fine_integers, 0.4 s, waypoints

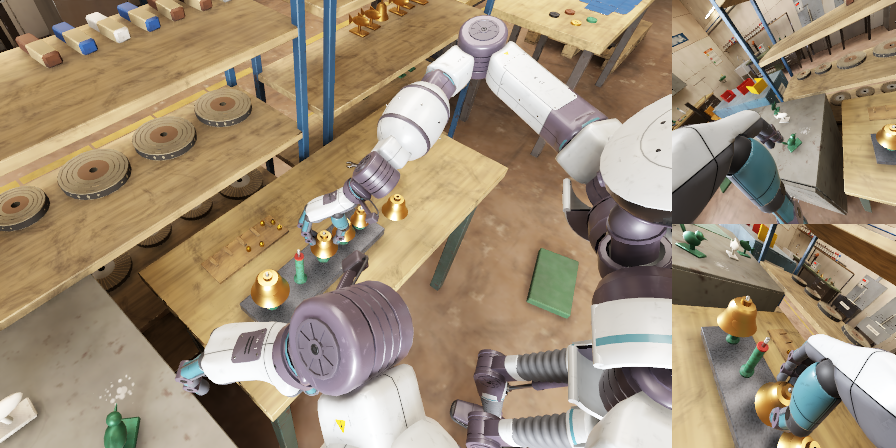R 680 -80 127, 0 0 -100, 97 24 0, 41, tips 22 25 153, 34 87 154, 9 86 154. L 594 399 437, 0 -1 -100, -97 -24 0, 119, tips 21 14 152, 30 -130 154, 6 -130 154. Base. Camera 445 544 992, 20 -61 -77, -94 -34 3
67991,-8029,12733,19335,24749,13,4081,2196,2529,15292,3392,8652,15449,936,8648,15433,59384,39857,43705,24739,-19297,112,11900,2148,1365,15190,2991,-12960,15360,582,-13011,15449,0,0,0

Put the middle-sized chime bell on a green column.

68047,-8011,12238,19326,24746,26,2636,2247,3278,15191,3342,8302,15399,886,8246,15331,59348,39861,43717,24741,-19296,115,11900,2148,1365,15190,2991,-12960,15360,582,-13011,15449,0,-4,1
